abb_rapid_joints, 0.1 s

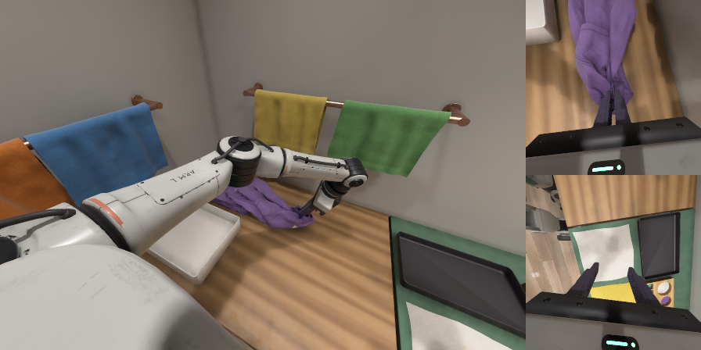R joints 114 72 -103 117 -81 89 -36, 407 -317 1013, 10 7 -99, 98 -17 9, 69. L joints 83 8 -103 53 74 -90 -35, 585 174 840, 5 40 -91, 99 9 9, 7. Torso joints 373. Base. Head 35 38. Camera 141 49 1354, 65 45 -62, 57 -82 0
T_ROB_R: MoveAbsJ [113.5,72.3,-102.7,117.4,-80.7,88.6,-35.6], vmax, fine, tool0;
T_ROB_R: g_MoveTo 68.5;
T_ROB_L: MoveAbsJ [83.0,7.8,-102.9,53.2,74.4,-90.3,-35.4], vmax, fine, tool0;
T_ROB_L: g_MoveTo 7.5;
Set_torso [372.6];
Set_base [0.0,0.0,0.0];
Set_head [34.9,38.0];

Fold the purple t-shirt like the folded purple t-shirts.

T_ROB_R: MoveAbsJ [113.5,72.3,-102.7,117.4,-80.7,88.6,-35.7], vmax, fine, tool0;
T_ROB_L: MoveAbsJ [80.7,4.8,-102.2,46.3,75.1,-89.3,-38.3], vmax, fine, tool0;
T_ROB_L: g_MoveTo 4.5;
Set_base [0.0,0.1,0.0];
